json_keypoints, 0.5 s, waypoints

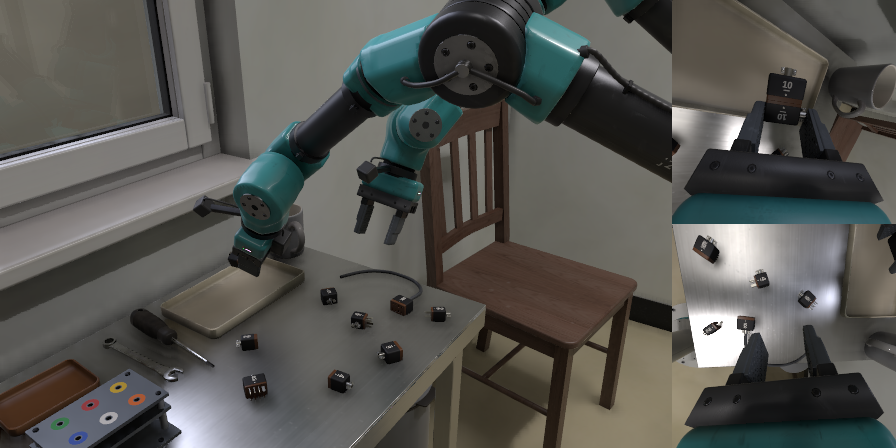R 634 83 890, 18 41 -90, 98 1 20, 45. L 816 183 854, 43 -35 -83, 0 -92 39, 45. Camera 267 917 1313, 43 -81 -41, -89 -46 -3
{"right": {"points": [612.9, 34.1, 997.0, 602.4, 82.6, 882.9, 666.5, 83.3, 896.1]}, "left": {"points": [764.6, 225.5, 954.3, 815.5, 153.4, 866.7, 815.7, 213.5, 841.6]}}

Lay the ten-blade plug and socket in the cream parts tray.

{"right": {"points": [612.8, 34.2, 997.1, 602.6, 82.6, 883.0, 666.7, 83.3, 896.3]}, "left": {"points": [788.1, 185.3, 948.0, 836.6, 150.8, 840.1, 843.8, 205.6, 840.0]}}
